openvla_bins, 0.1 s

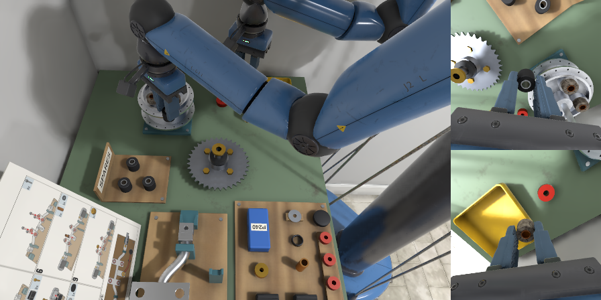R 55 -210 815, -4 56 83, -91 -36 20, 27. L -130 -92 697, -4 56 83, -69 -62 39, 27. Base. Camera 676, 4 -56 -83

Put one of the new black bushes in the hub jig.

145 128 135 127 121 117 47 136 114 136 128 121 120 45 128 128 128
